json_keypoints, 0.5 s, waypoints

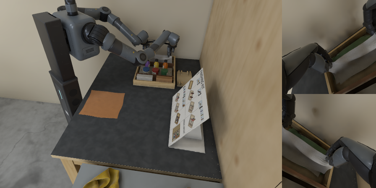R 699 -270 923, -2 2 -100, 79 61 -1, 0, tips 18 44 121, 24 57 124, 6 54 123, -14 43 56. L 586 -121 926, 2 -3 -100, -80 -61 0, 0, tips 17 -43 121, 24 -57 124, 6 -55 123, -14 -43 57. Base. Camera -456 -1138 1679, 53 55 -64, 73 -69 1
{"right": {"points": [702.1, -272.0, 1043.0, 691.5, -275.8, 923.1, 707.3, -263.5, 923.0], "thumb": [17.8, 43.7, 121.2], "index": [24.4, 57.2, 124.1], "middle": [5.6, 53.6, 122.9], "ring": [-13.6, 42.8, 56.2]}, "left": {"points": [582.7, -117.0, 1045.7, 577.7, -127.1, 925.9, 593.6, -115.0, 925.8], "thumb": [16.7, -43.0, 121.1], "index": [24.4, -57.2, 124.0], "middle": [5.6, -54.8, 123.0], "ring": [-13.5, -42.7, 56.5]}, "base": [0.0, 0.0, 0.000]}

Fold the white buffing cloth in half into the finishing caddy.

{"right": {"points": [680.7, -289.2, 1063.9, 670.2, -292.9, 944.0, 686.2, -280.9, 943.9], "thumb": [20.8, 64.6, 111.1], "index": [23.4, 45.0, 118.8], "middle": [5.6, 43.7, 117.8], "ring": [-13.5, 42.8, 56.1]}, "left": {"points": [563.2, -131.7, 1066.9, 558.2, -141.7, 947.0, 574.3, -130.0, 947.0], "thumb": [20.3, -62.8, 111.8], "index": [23.5, -44.5, 118.9], "middle": [5.6, -45.9, 118.6], "ring": [-13.5, -42.7, 56.4]}, "base": [-0.2, 0.0, 0.000]}
